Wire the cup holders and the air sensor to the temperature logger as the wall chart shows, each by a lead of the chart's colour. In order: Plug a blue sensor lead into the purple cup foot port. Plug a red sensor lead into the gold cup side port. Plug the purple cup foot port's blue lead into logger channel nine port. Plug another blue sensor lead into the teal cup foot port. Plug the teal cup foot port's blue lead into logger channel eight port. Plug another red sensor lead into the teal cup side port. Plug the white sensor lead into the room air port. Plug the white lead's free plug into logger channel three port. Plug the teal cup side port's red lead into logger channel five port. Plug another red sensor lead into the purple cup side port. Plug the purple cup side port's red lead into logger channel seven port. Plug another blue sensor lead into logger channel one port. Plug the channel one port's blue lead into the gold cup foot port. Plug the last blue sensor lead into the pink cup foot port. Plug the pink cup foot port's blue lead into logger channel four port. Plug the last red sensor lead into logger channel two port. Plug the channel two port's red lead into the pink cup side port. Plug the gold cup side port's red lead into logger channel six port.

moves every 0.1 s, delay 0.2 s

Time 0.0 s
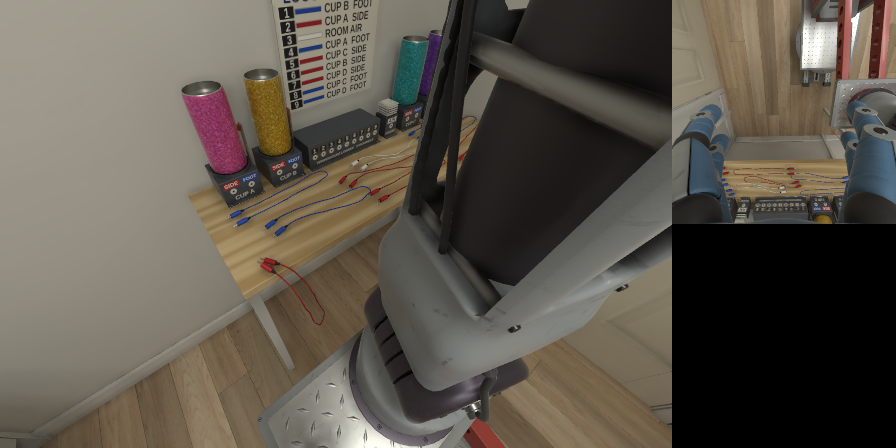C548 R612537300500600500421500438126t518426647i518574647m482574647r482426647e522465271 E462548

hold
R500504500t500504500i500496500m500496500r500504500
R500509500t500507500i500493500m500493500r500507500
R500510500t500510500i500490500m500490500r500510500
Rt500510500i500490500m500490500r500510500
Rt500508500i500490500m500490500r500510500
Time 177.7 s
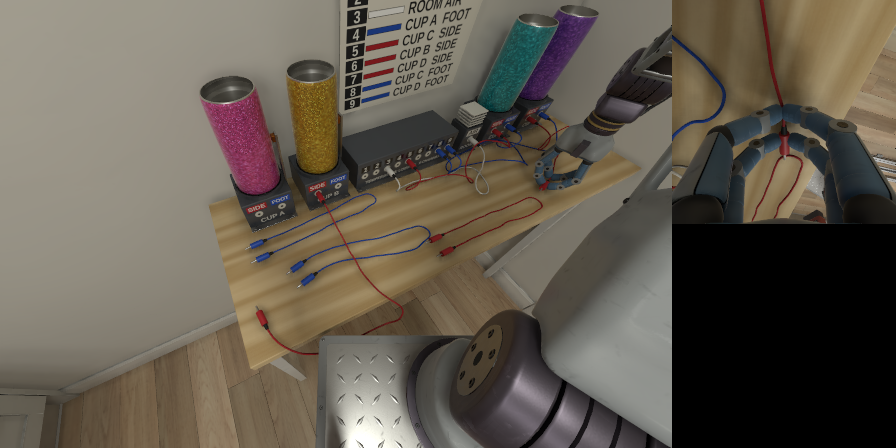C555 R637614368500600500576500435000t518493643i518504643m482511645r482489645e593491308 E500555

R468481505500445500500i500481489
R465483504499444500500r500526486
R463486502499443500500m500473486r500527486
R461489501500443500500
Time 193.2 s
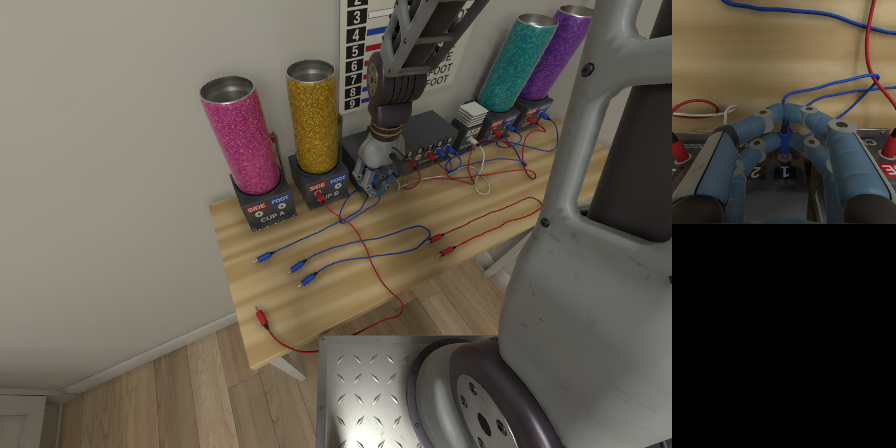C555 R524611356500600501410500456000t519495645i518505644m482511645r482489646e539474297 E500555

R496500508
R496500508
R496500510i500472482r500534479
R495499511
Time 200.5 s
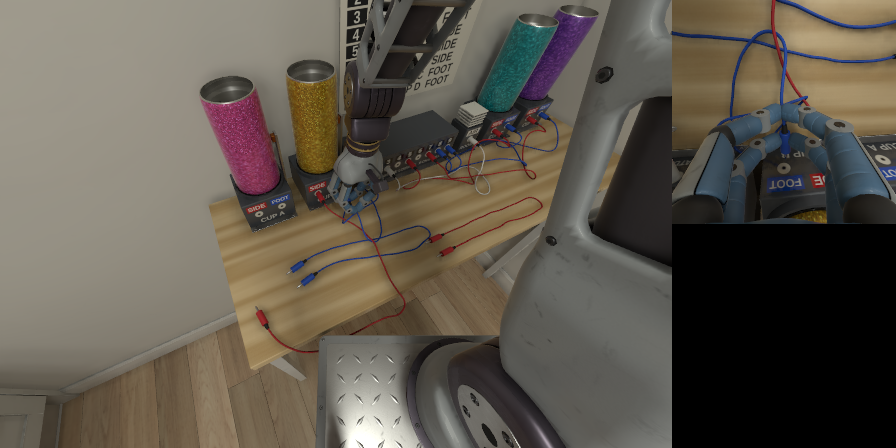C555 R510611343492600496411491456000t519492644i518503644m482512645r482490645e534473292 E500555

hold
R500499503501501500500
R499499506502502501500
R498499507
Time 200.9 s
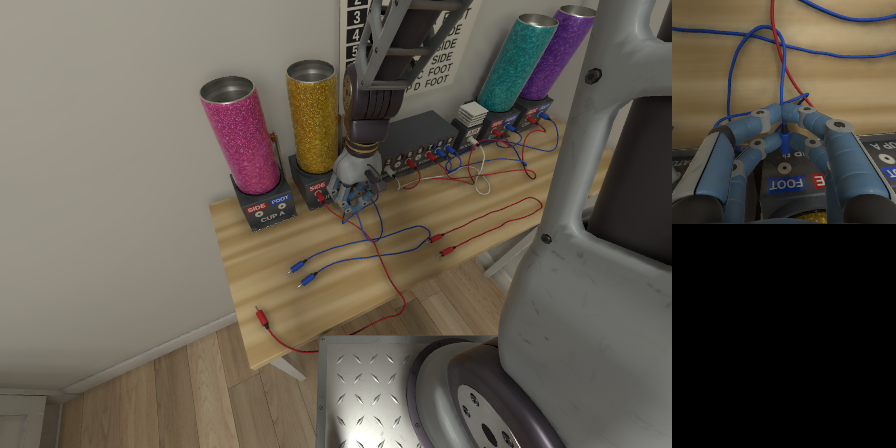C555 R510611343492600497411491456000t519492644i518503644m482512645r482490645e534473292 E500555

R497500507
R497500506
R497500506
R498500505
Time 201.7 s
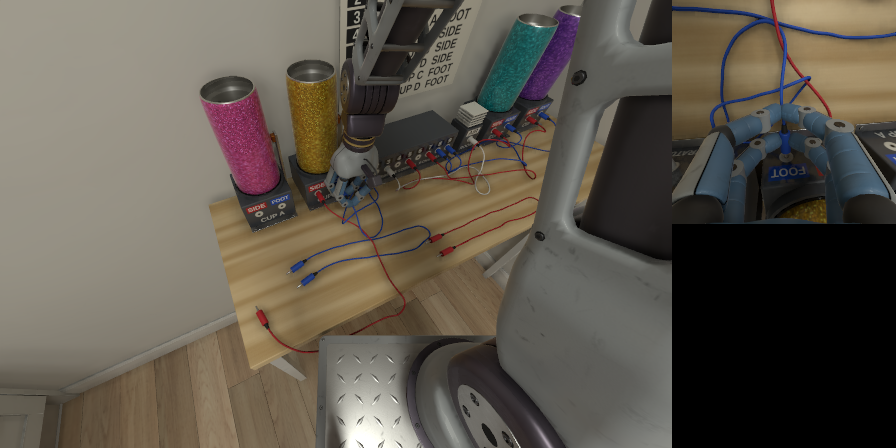C555 R508611347491600498410491457000t519492644i518503644m482512645r482490645e534474294 E500555

hold
R499500504t500518490i500474483m500468482r500532481
R498500506t500519489i500473482m500467481r500533480
R496500508t500520489m500466480r500534479
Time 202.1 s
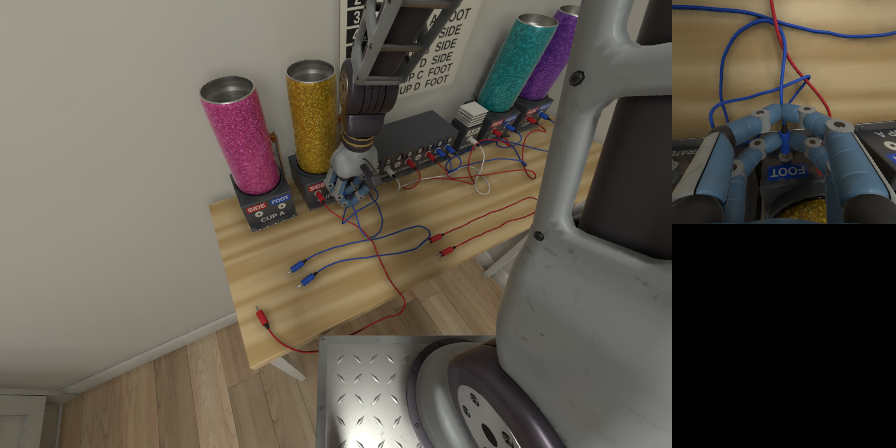C555 R508611348491600498410491457000t519492644i518503643m482511645r482490645e533474294 E500555

R498503506m500471483r500530482
R496504508i500472482m500470482r500530481
R495504510
R496504509
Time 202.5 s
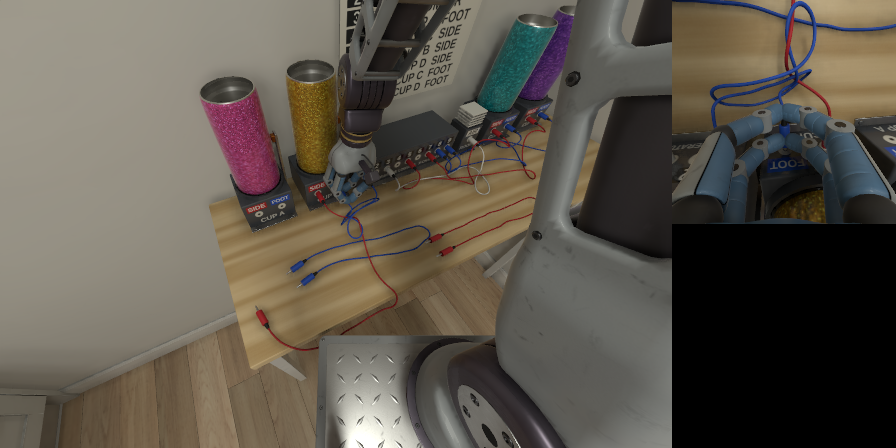C555 R507610350491600498410491457000t518494644i518504643m482508644r482493644e533474295 E500555

Rm500469481r500531480
R500505501
R502505497t500515491i500475485m500472484r500528483
R502505496t500509495i500484491m500480490r500520490
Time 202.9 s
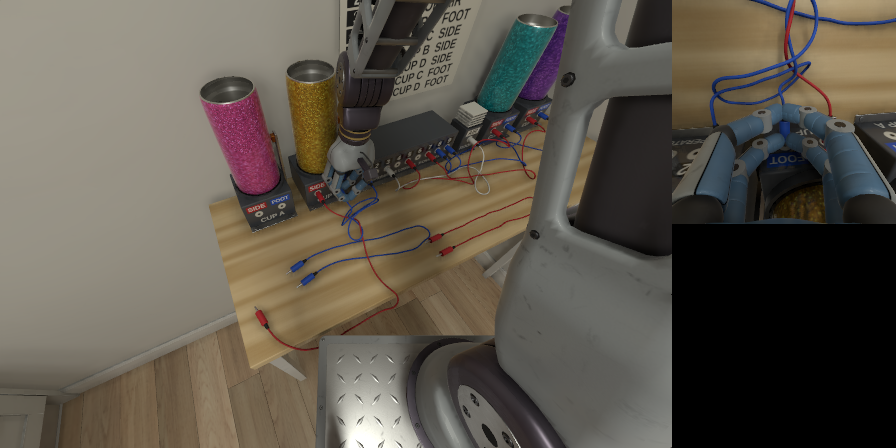C555 R506610351491600499410491457000t518494644i518504643m482509645r482493645e533474295 E500555

Rt500501498i500494497m500489495r500511495
Rt500495501i500503502m500499500r500501500
Ri500504502
Ri500504501
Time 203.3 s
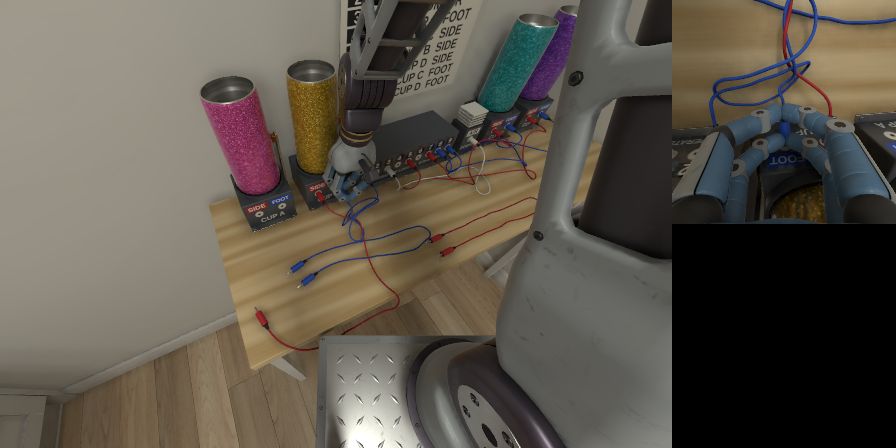C555 R507610350490600500410491457000t518491644i518504644m482509645r482493645e533474294 E500555

Rt500501500i500499499m500495499r500504499
Rt500503499i500496498m500494498r500505498
hold
Ri500497499
hold
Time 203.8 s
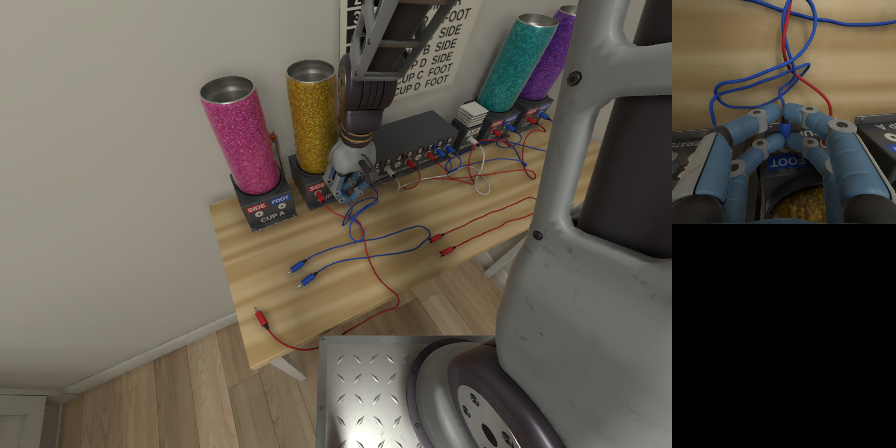C555 R507610350491600499410491457000t518490645i518505644m482510645r482493645e533474294 E500555

Rt500502499
Rt500502499
Rt500500501i500500501m500498500r500501500
Rt500500501
Rt500501500i500498500m500496499r500503499
Rt500503499i500496498m500494498r500505498
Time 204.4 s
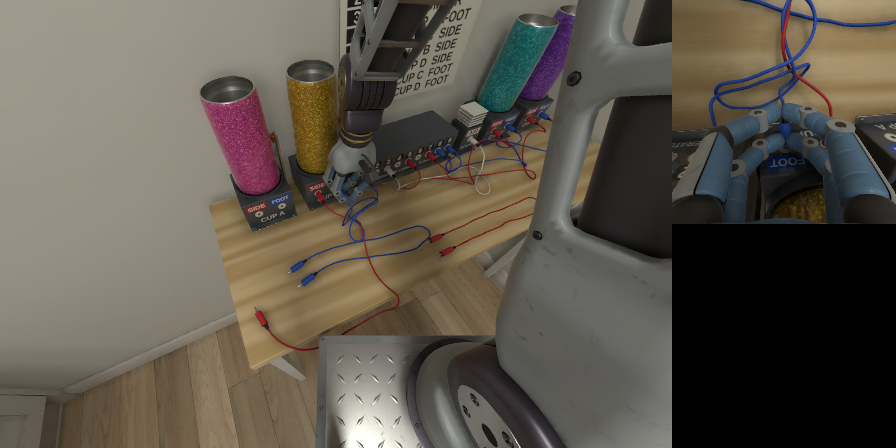C555 R507610350491600499410491457000t518490645i518504645m482510645r482493645e533474294 E500555

hold
Ri500498499m500495499r500504499
Rt500501500i500501500m500498499r500501500
Rt500500501
Rt500500501
Rt500503498i500496498m500494498r500505498
Rt500503498
hold
Rt500499500i500499500m500498500r500501500
hold
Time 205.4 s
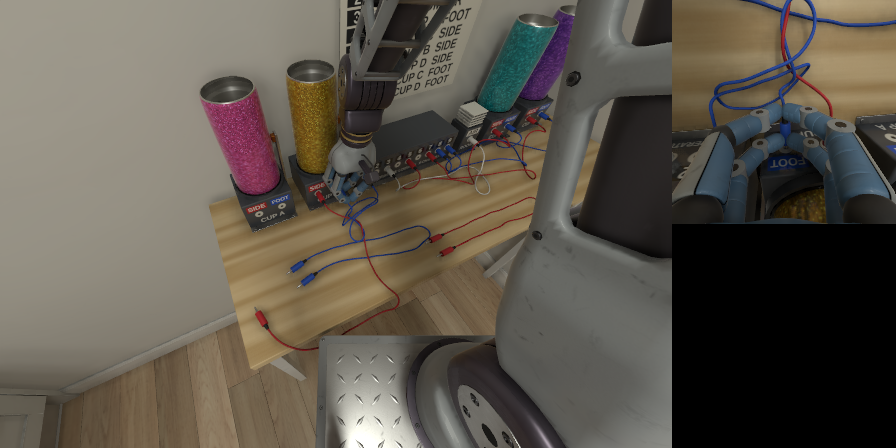C555 R507610350491600499410491457000t518492645i518505644m482510645r482493645e533474294 E500555

hold
Rt500503499i500496498m500494498r500505498
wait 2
Rt500500501i500500501m500498500r500501500
Rt500500501
Rt500501500
Rt500503498i500496498m500494498r500505499
hold
R500501500t500500499i500499499m500497499r500502499
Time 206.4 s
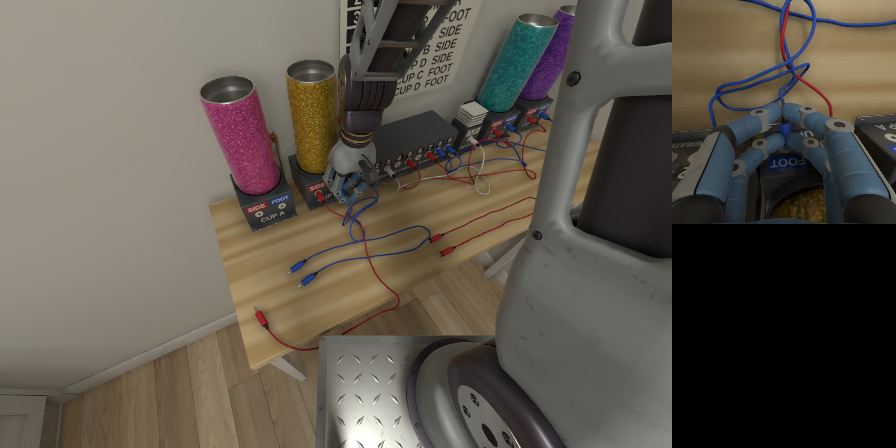C555 R507610350491600499410491457000t518491646i518505645m482510645r482493645e533474294 E500555

R499499501t500496501i500507501m500502501r500496501
Rt500493502i500512502m500506502r500491502
Ri500511502m500508502r500490502
R501502498t500496501
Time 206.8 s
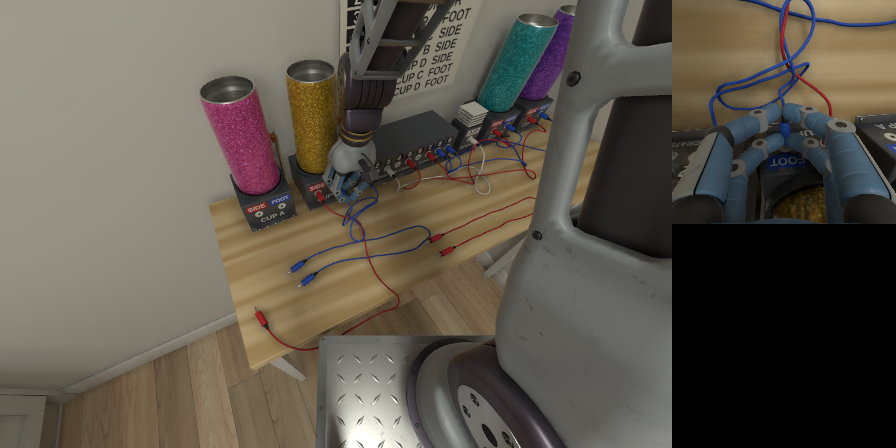C555 R507610350491600499410491457006t518488646i518510646m482511646r482490646e533474294 E500555

R501503496499499499500t500498500m500503500r500497500
R502505495498499499500
R501505495i500501500
R501504497499500500500
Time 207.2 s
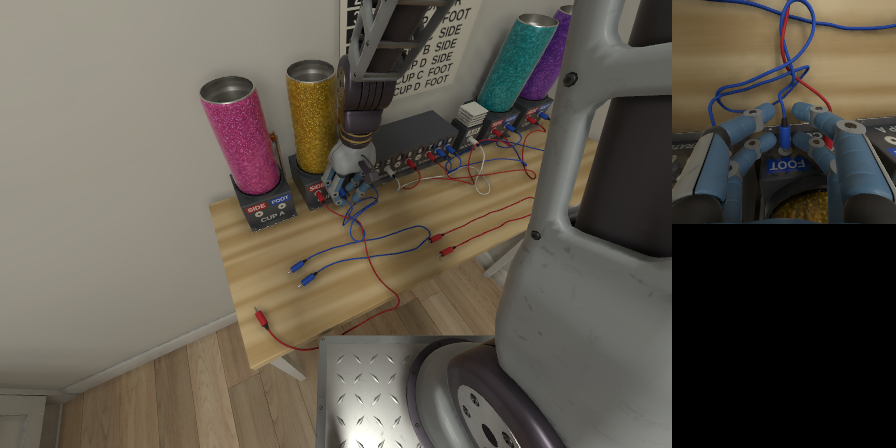C555 R507611349492600497410492456017t518483647i518516647m482517647r482483647e533474295 E500555

hold
hold
hold
R501499499502500501500
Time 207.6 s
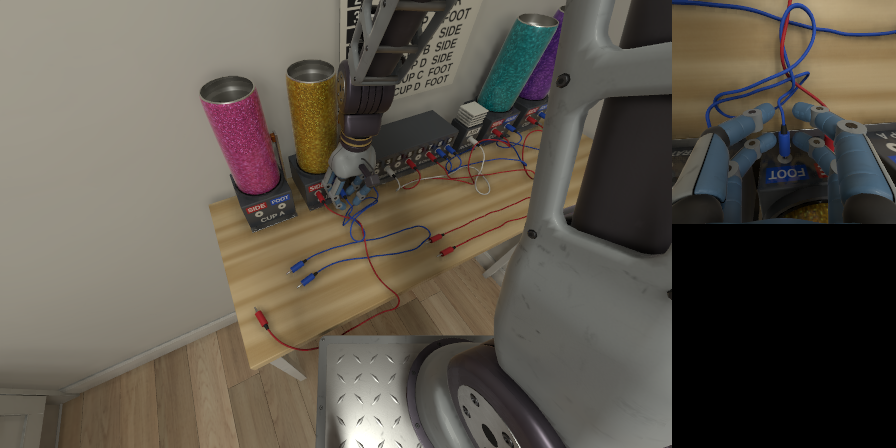C555 R507612348492600496410491456018t518483647i518517647m482517647r482483646e533475296 E500555

R501498499503500501500t500502500i500498500m500498500r500501500
R501498499503499501500t500505500i500495500m500495500r500505500
Rt500505500i500495500
Rt500505500i500495500m500495500r500505500
Rt500505500i500494500m500495500r500505500
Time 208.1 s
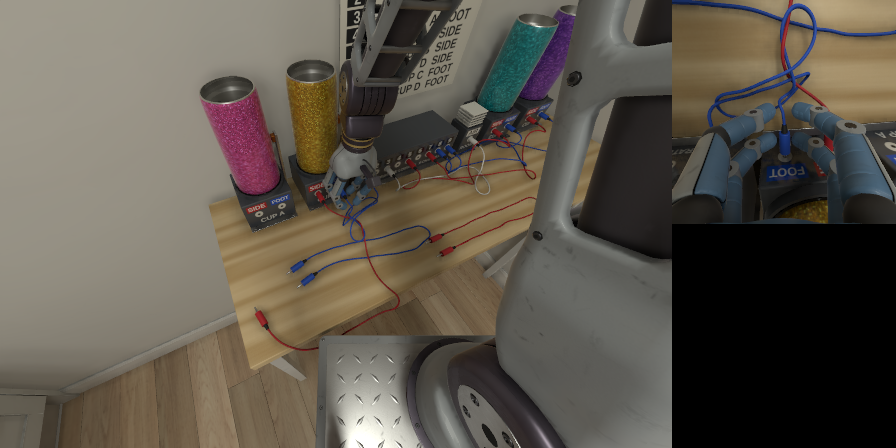C555 R507612348491600500411492455012t518486647i518514647m482514647r482485647e534474294 E500555

Rt500505500i500495500m500499500r500500499
Rt500505500i500494500r500500499
Rt500506500i500494500m500500499
Rt500506499i500494499
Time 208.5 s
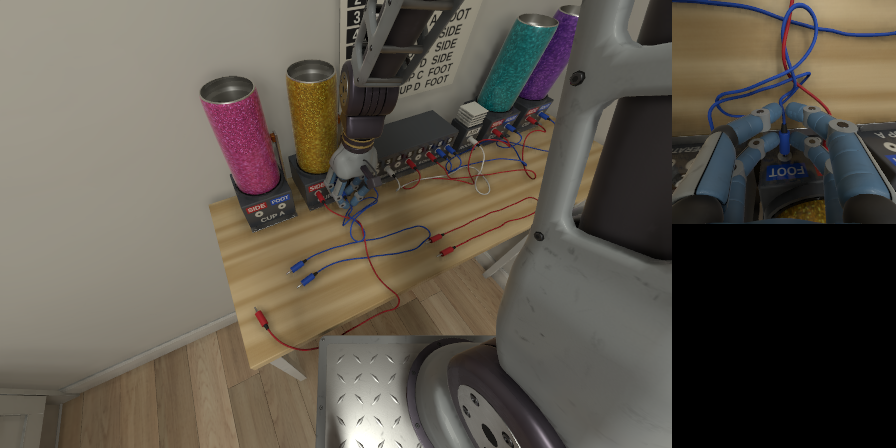C555 R507611348491600500411492455000t518492647i518508647m482513648r482487647e534474294 E500555

Rt500505499m500498499
Rt500511494i500484492m500484494r500514495
Rt500520488i500471483m500471486r500526487
Rt500526483i500463474m500464478r500534480
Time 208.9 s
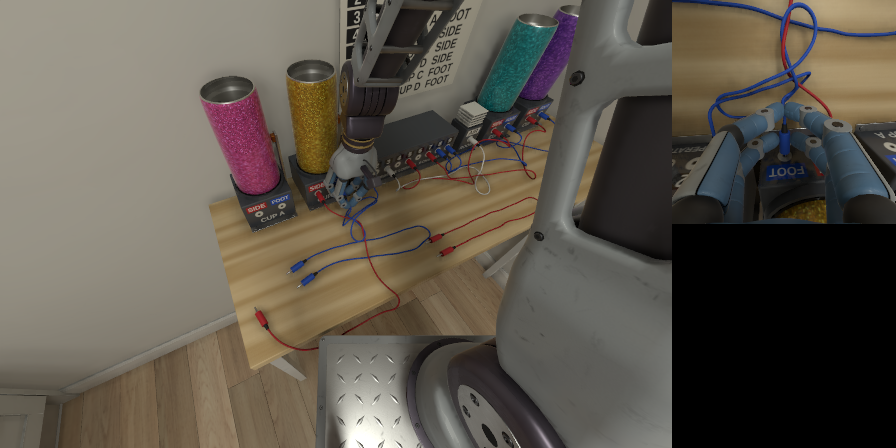C555 R507612348491600500411492455000t518494648i518507648m482513647r482487646e534474294 E500555

Ri500464475
Rt500524485m500466479
Ri500464475r500533480
R500499500t500525484i500463474m500465478r500534479
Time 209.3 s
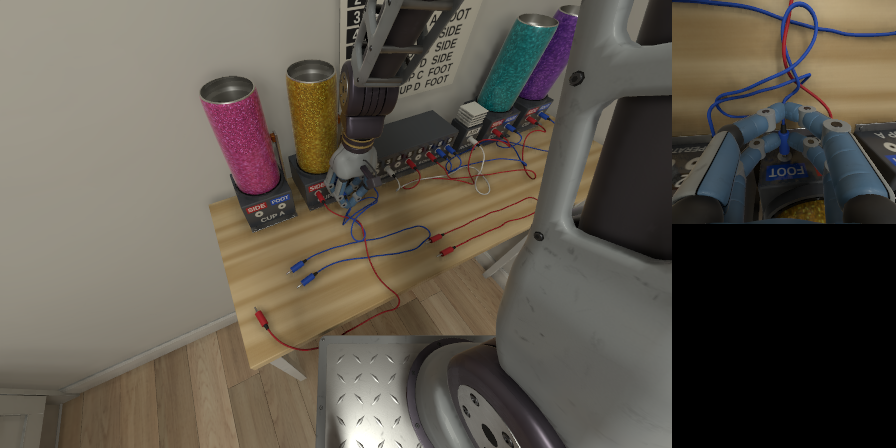C555 R507612348491600500411492455000t519496646i518506647m482510646r482489646e533474294 E500555

R499499501
R498499502
R498499503
R497499506
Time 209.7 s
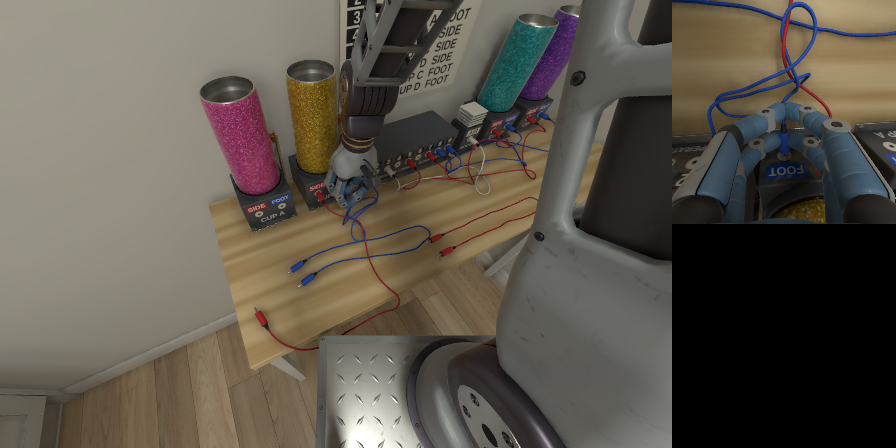C555 R507611348491600499411491455000t519496646i518506647m482510646r482489646e533474294 E500555

R496499508
R495500510
R495499511
hold
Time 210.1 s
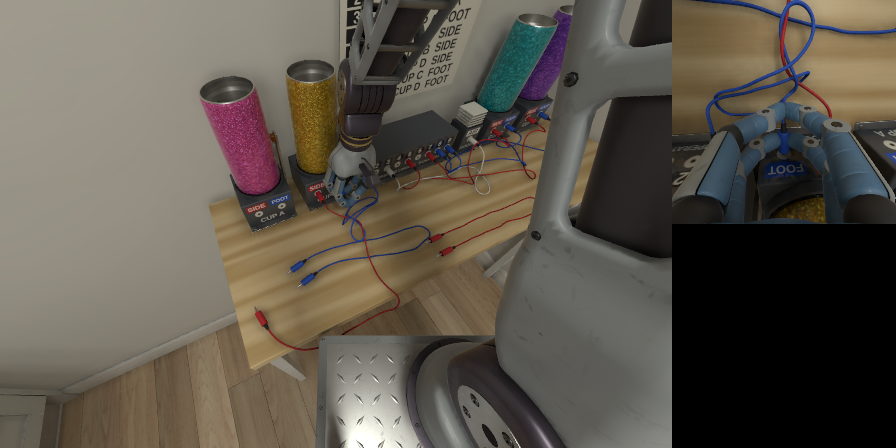C555 R507611349491600499411491455000t519496646i518506647m482510646r482489646e533474295 E500555

hold
R499500503
R501500499
R501500498
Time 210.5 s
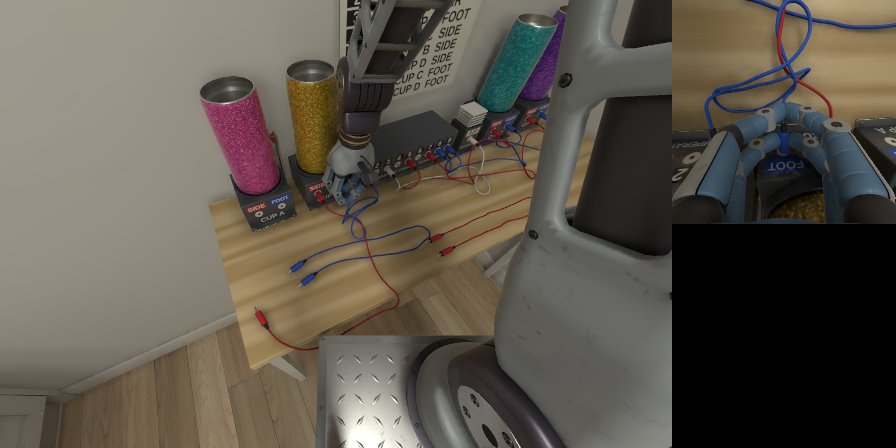C555 R506611350491600499411491455000t519496646i518506647m482510646r482489646e533474295 E500555

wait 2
R500500500i500464474
Rt500516489i500473482m500474485r500526486
Rt500500497i500494494m500492495r500509496
R500499499t500489500i500509499m500505500r500496500
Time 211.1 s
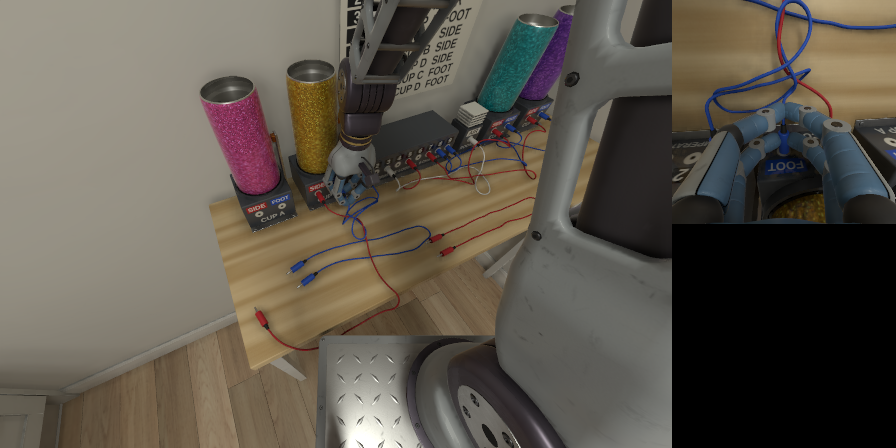C555 R507611349491600500411491455000t519496646i518506647m482510646r482489646e533474294 E500555

R501491495500497500500t500487501i500512500m500507500r500494501
R501483490501492500500t500492502i500508502m500501501r500499501
R498480482502480499500t500496501i500505501m500503501r500498501
R493483475503467498500t500496500i500505500m500504500r500496500
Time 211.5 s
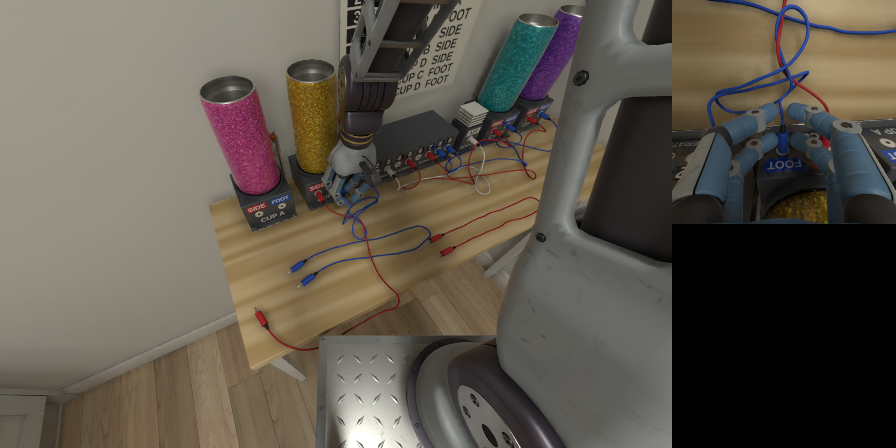C555 R507608347491600500413492451014t519484646i518514646m482515646r482484647e534472291 E500555

R486488466503456497500t500497500i500505500r500496500
R480492460503451497500m500503500
R476496457503449497500
R474499457502449497500
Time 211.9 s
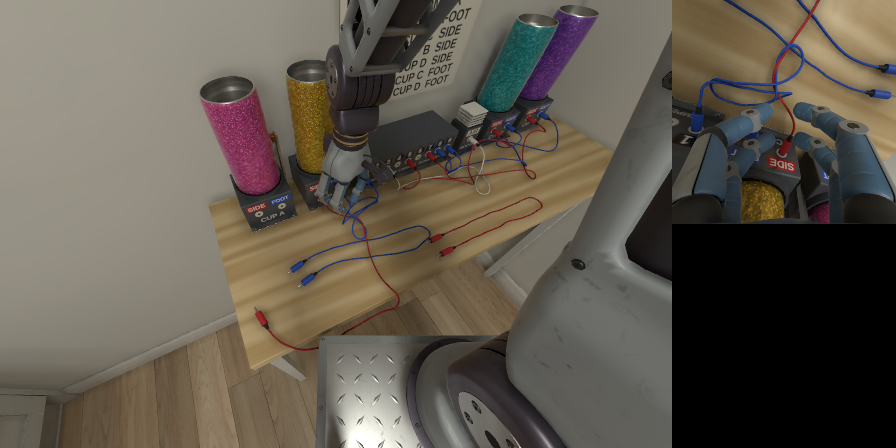C555 R502602335494600500452497412022t519481647i518519646m482519646r482481647e534468279 E500555

R472502458502448497500
R471505461501449498500
R475507468500454498500
R480510477500462498500
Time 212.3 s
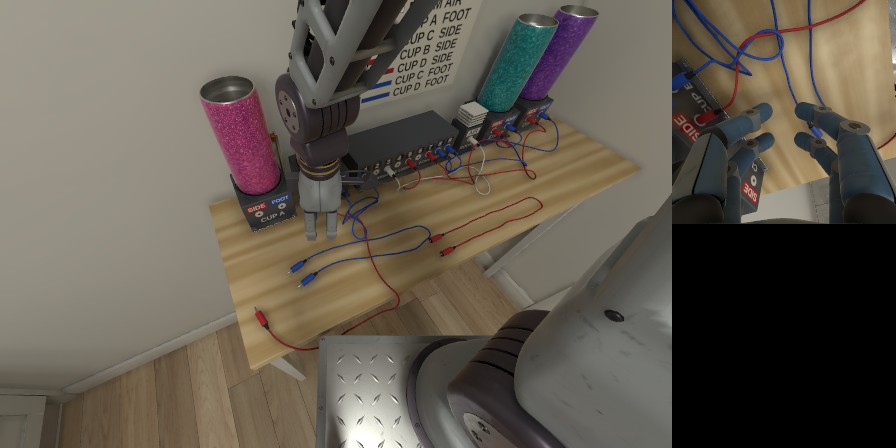C555 R491603318498600501522501402023t519481647i518519646m482519647r482481647e531466271 E500555

R488512485500474499500
R493513492500486500500
R498509497499495500500
hold
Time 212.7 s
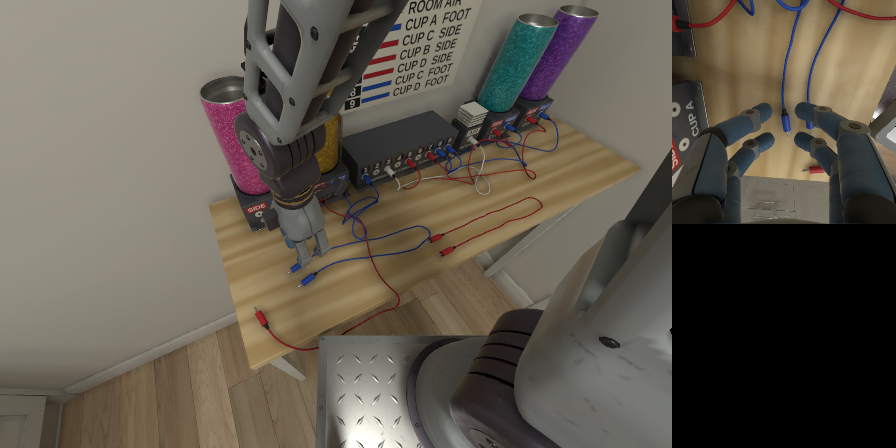C555 R486607310500600500558500419023t519481647i518519646m482519647r482481647e526468272 E500555

hold
hold
hold
R500509500t500502500i500499500m500498500r500502500
R500519501t500503499i500497499m500497499r500504499
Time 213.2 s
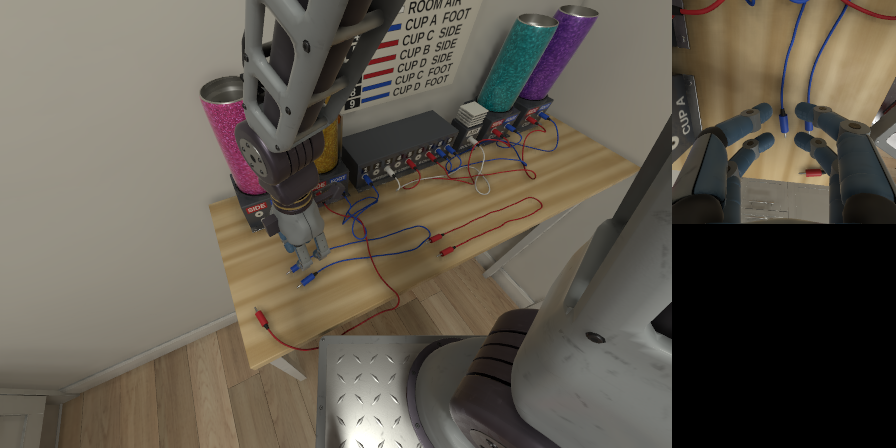C555 R486608310500600500559500419023t519481647i518519646m482519647r482481647e525468273 E500555

R500525501t500507498i500491497m500491497r500510497
R500523500t500502500i500498500m500498500r500502500
R500519500t500503501i500498501m500497501r500503501
R501514500t500502501i500499502m500499502
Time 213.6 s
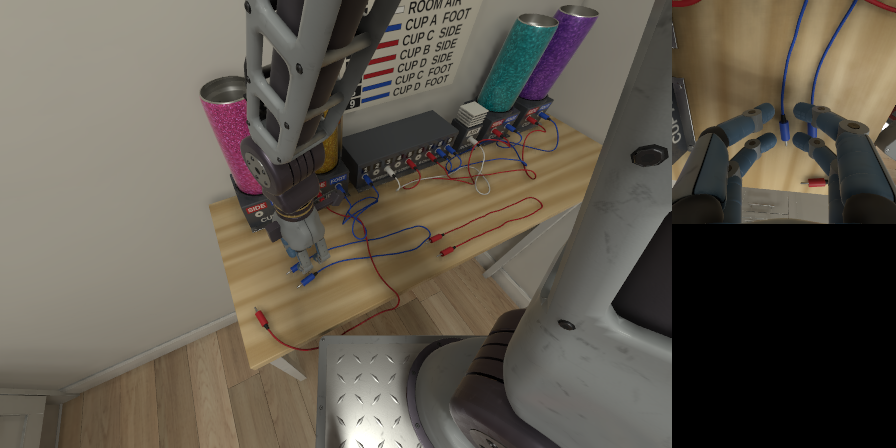C555 R486615310500600500559500419013t519486646i518514645m482514645r482487645e520471278 E500555

R501508500i500497501m500497501
R501505499501500500500t500503499i500495498m500494498r500506498
Rt500510495i500485493m500485493r500517493
Rt500514493i500480490m500478489r500523489
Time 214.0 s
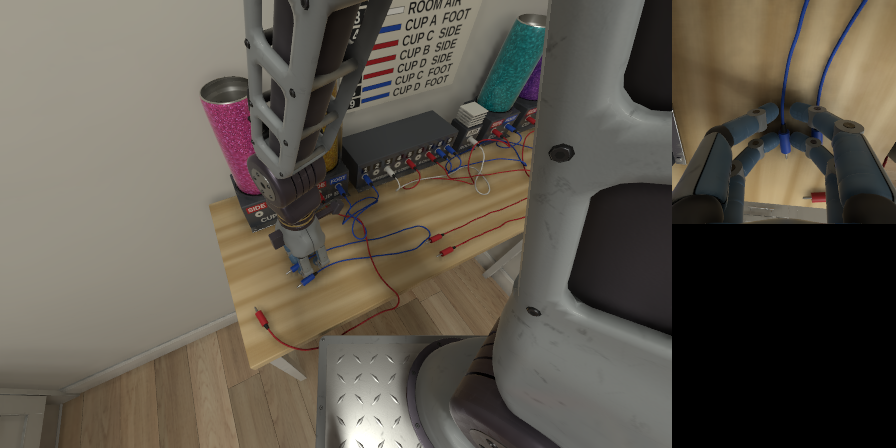C555 R486619311500600500559500419010t519488646i518513646m482513647r482487647e518472280 E500555

Ri500485493m500480491
Rt500511495i500485493m500479490r500523489
Rt500514493i500481490m500474487r500527486
R501501500r500528486
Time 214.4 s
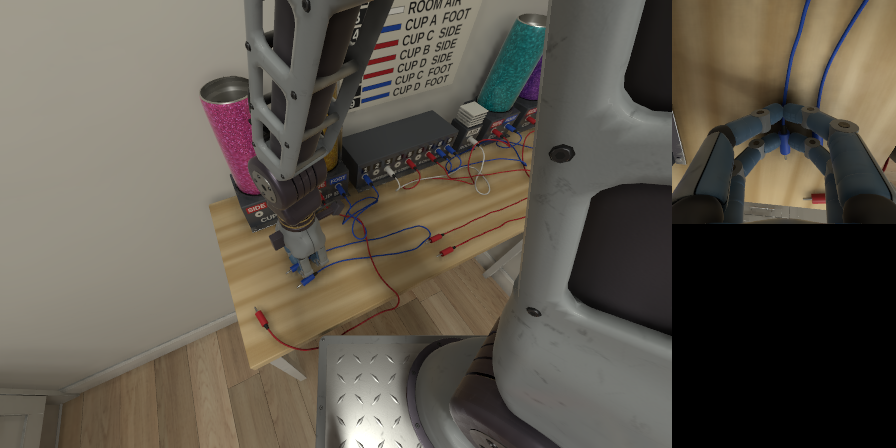C555 R486619311499600501559501419000t519493644i518506643m482511645r482489645e518472280 E500555

R501494500500501499500t500515492i500481489m500473486
R500484501500504500500
R500476501499512500500i500480489r500528485
R500474503499523501500
R500475505499534501500
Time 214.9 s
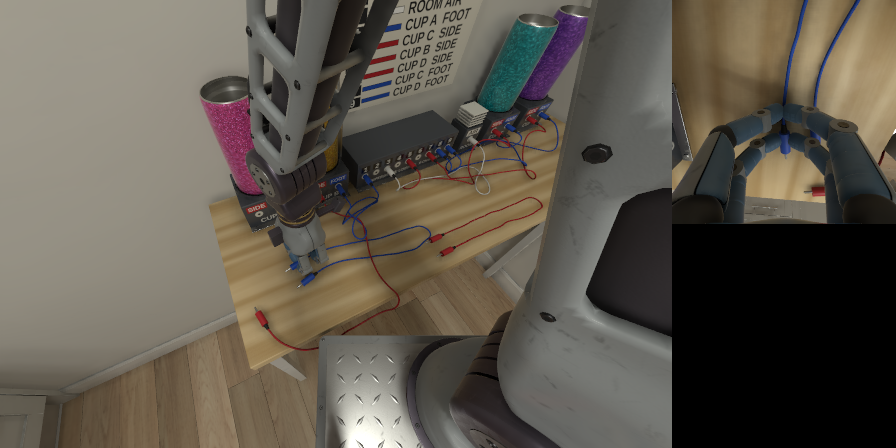C555 R486614311499600500553500415000t519493644i518506643m482511645r482489646e522470277 E500555

R499478508499542502500
R497483510498547502500
R495490512497550502500
R493496514496551501500
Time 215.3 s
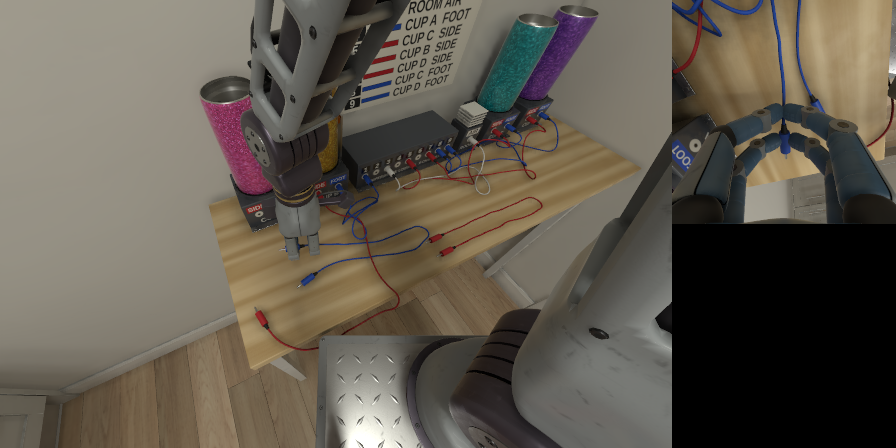C555 R485605313497600499501499400000t519493644i518506643m482511645r482489646e528467272 E500555

R491502515496550501500
R489507517496548501500
R489511517496545501500
R489512516497537501500
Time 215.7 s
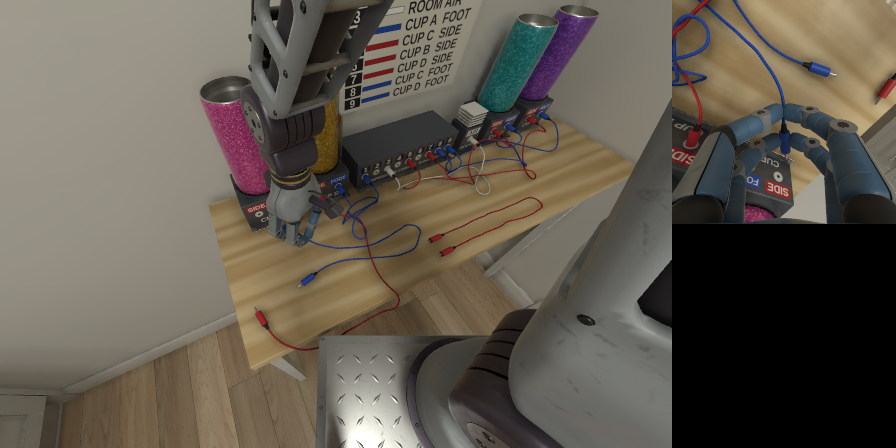C555 R482605319494600497437494423000t519493644i518506643m482511645r482489646e525469277 E500555

R490512514498527500500
R492511514499515500500
R494509512
R497505507500501501500
